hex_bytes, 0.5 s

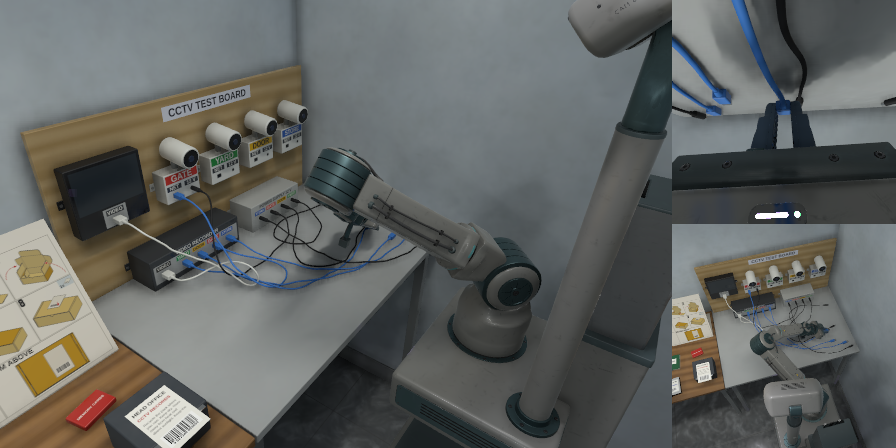R 117 680 1166, 32 64 70, -91 -1 42, 14. Base. Camera 717, 1 51 86, 100 -3 0

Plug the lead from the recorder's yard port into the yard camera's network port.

7E4B554CE539928567FFF800800800
